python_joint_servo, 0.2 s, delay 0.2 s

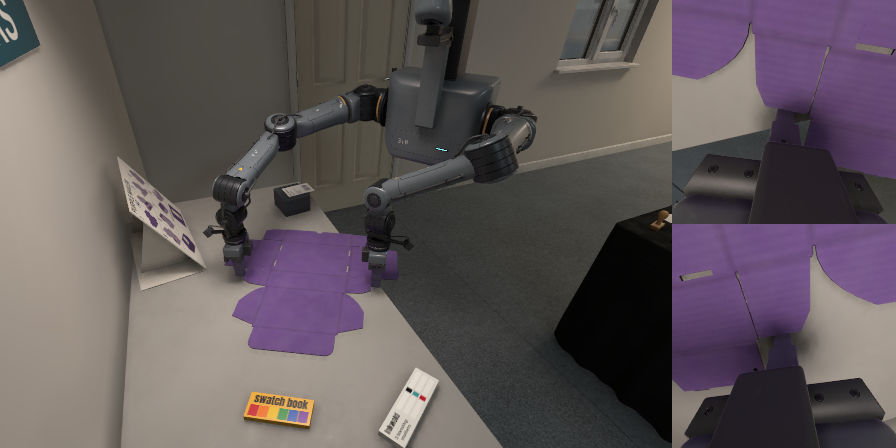R joints 83 29 -103 45 -74 6 -9, 623 -352 15, 1 -1 -100, 90 44 0, 0. L joints 97 4 -122 97 -62 -3 115, 438 27 15, 11 7 -99, -91 -39 -13, 0. Torso joints 360. Base. Camera 1201 343 760, -72 -43 -55, -53 85 2
right.servo_j([1.445, 0.508, -1.800, 0.785, -1.283, 0.112, -0.151])
right.gripper.move(0.000)
left.servo_j([1.693, 0.077, -2.131, 1.701, -1.088, -0.057, 2.012])
left.gripper.move(0.000)
torso.move(0.360)
base.move(0.000, 0.000, 0.000)

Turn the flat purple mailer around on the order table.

right.servo_j([1.458, 0.597, -1.805, 0.955, -1.271, 0.094, 0.158])
left.servo_j([1.717, 0.122, -2.191, 1.562, -0.992, -0.036, 1.660])
left.gripper.move(0.001)
torso.move(0.359)
